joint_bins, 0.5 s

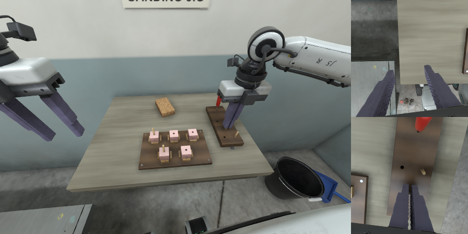R joints 103 61 -90 115 -79 98 -118, 401 -272 45, 0 0 -100, -13 -99 0, 5. L joints 113 50 -85 110 113 -106 63, 389 218 138, 0 0 -100, 0 -100 0, 57. Torso joints 196. Base. Head -12 44. Camera 150 -17 369, 70 -15 -69, -21 -98 0

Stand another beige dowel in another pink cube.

142 121 129 122 140 137 131 0 128 129 128 129 128 128 128 114 128 128 128 128 128 128
